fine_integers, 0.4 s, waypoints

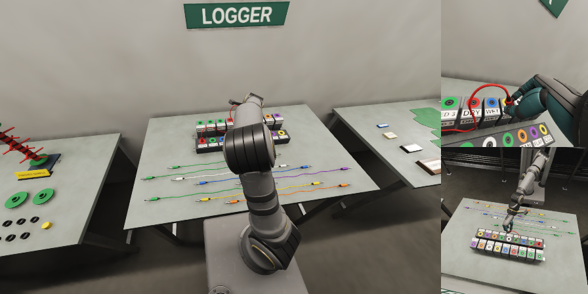R 615 -71 1075, 35 16 -92, 76 -62 18, 3, tips 13 28 105, 14 49 107, 6 37 54. Base. Camera 15 147 1545, 63 -10 -77, -16 -99 0
61533,-7101,107523,27465,13654,6057,305,1293,2753,10499,1361,4909,10657,560,3727,5426,0,0,0

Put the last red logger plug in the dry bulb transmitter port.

67100,-3937,108523,29375,10743,10430,0,1495,4308,9980,1611,3335,10162,560,3727,5326,-6,-8,-1
